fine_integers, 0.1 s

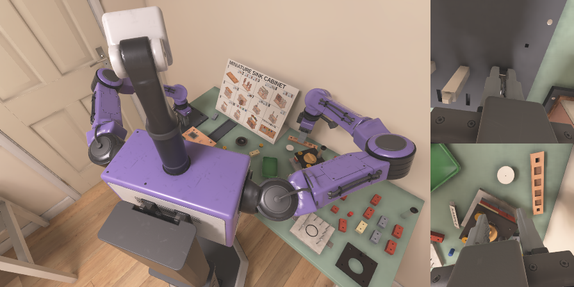R 521 -338 127, 0 -1 -100, 97 -22 0, 43. L 544 272 18, 0 1 -100, -43 -90 -1, 11. Base. Camera -181 -202 865, 58 24 -78, 33 -94 -5
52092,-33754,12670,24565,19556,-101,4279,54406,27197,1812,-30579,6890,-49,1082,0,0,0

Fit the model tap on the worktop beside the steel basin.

52090,-33762,12669,24565,19558,-97,4279,54404,27174,2105,-30585,6878,-44,0,5,1,-1
